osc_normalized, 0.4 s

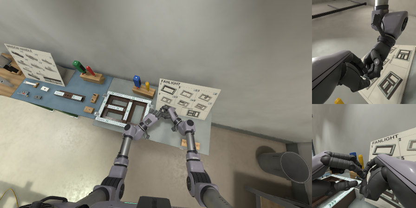R 480 -8 120, 21 84 -51, 89 5 45, 0, tips 15 38 108, 21 51 110, 5 44 64, -12 42 58, -28 40 52. L 458 0 137, 76 -41 -50, -23 56 -80, 18, tips 15 -31 124, 22 -63 125, 5 -63 126, -11 -40 66, -27 -38 60. Base. Camera 216 4 945, 36 3 -93, 8 -100 0

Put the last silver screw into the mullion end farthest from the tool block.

[0.000, 0.000, 0.000, 0.000, 0.000, 0.000, 1.00, 0.000, 0.000, 0.000, 0.000, 0.000, 0.000, 0.000, 0.000, 0.000, 0.000, 0.000, 0.000, 0.000, 0.000, 0.000, 0.004, -0.003, -0.002, 0.000, 0.000, 0.000, 0.75, -0.001, -0.019, -0.001, 0.000, 0.023, 0.000, 0.000, 0.028, 0.000, 0.000, 0.000, 0.000, 0.000, 0.000, 0.000, 0.000, 0.000, 0.000]
